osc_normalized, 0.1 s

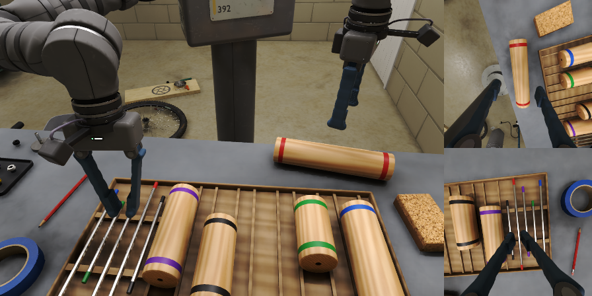R 568 -342 102, 18 -6 -98, -28 -96 1, 13. L 476 107 154, -1 0 -100, 70 -71 -1, 82. Camera 912 -232 475, -76 14 -63, 22 97 -5

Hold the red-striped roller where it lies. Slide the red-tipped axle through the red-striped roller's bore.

[0.007, -0.003, -0.021, 0.000, -0.007, -0.011, 0.79, 0.013, -0.004, -0.041, -0.005, -0.011, 0.079, -0.32]
